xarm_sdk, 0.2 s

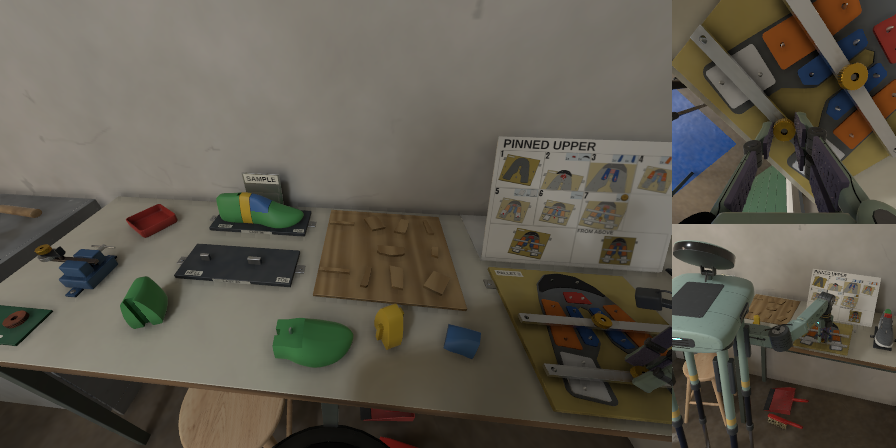R 390 -511 45, 0 0 -100, 66 -75 0, 26. Base. Camera 241 -4 490, 77 -3 -63, -4 -100 0
arm.set_servo_cartesian([390.0, -510.8, 44.8, -180.0, 0.1, 41.1])
arm.set_gripper_position(184)
base.move(0.0, 0.0, 0.0)

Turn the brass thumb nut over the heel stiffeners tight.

arm.set_servo_cartesian([391.0, -511.0, 44.9, -180.0, 0.1, 11.1])
arm.set_gripper_position(107)
base.move(0.1, 0.0, 0.0)
